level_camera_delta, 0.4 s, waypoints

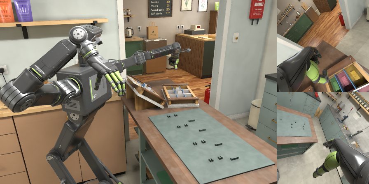R -120 290 783, 0 100 0, 91 0 -40, 96, tips 15 -12 123, 21 106 124, 4 106 125, -13 107 122, -28 104 102. L 296 487 1761, 0 100 -2, -1 -2 -100, 29, tips 16 -16 107, 16 -78 108, 6 -44 74, -10 -40 66, -21 -39 59. Base. Camera 687, -1 36 93, 100 3 0

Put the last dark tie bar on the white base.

done
